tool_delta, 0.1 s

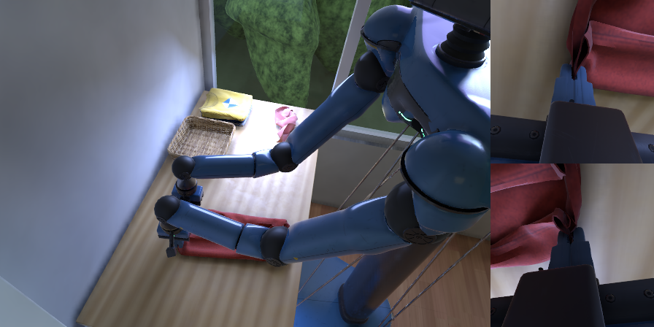R -166 994 641, -1 100 -7, -99 0 14, 5. L -189 994 522, 1 100 7, 99 0 -11, 4. Base. Camera 1036, 2 75 66, 100 -3 0

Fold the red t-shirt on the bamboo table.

R501482474492500497495 L502521474508500500497 B500500500
